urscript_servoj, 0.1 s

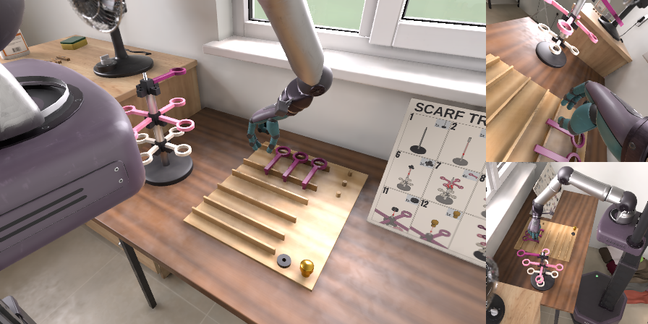R joints -5 81 -7 66 -126 -57 41, 551 112 103, -4 -1 -100, -20 98 0, 23, tips 15 28 125, 24 66 126, 6 66 125, -10 40 66, -22 39 59. Torso joints 892. Base. Camera 51 -325 563, 55 57 -61, 70 -71 -3
servoj([-0.0810, 1.4123, -0.1194, 1.1582, -2.1967, -0.9961, 0.7239])
rq_move(194)
set_thumb([0.015, 0.028, 0.125])
set_index([0.024, 0.066, 0.126])
set_middle([0.006, 0.066, 0.125])
set_ring([-0.010, 0.040, 0.066])
set_little([-0.022, 0.039, 0.059])
set_torso([0.892])
set_base([0.000, 0.000, 0.0000])

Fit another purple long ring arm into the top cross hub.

servoj([-0.0611, 1.5185, -0.1293, 1.0494, -2.1908, -1.0010, 0.7106])
set_thumb([0.015, 0.027, 0.125])
set_ring([-0.010, 0.040, 0.065])
